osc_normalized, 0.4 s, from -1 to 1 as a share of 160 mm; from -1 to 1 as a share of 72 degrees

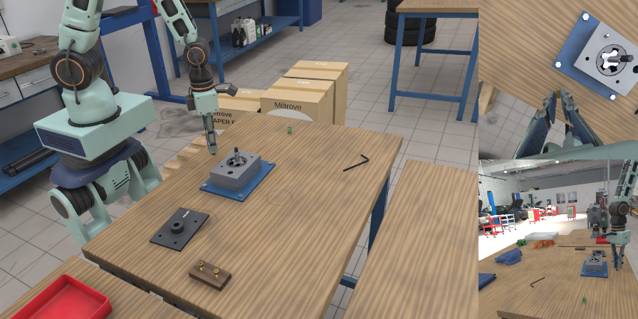R 305 164 934, 0 0 -100, 71 -70 0, 13. Base. Camera 928 -589 1477, -49 69 -53, 85 52 -11

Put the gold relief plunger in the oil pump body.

[0.260, -0.200, 0.348, 0.002, 0.005, 0.021, 0.89, 0.000, 0.000, 0.000]
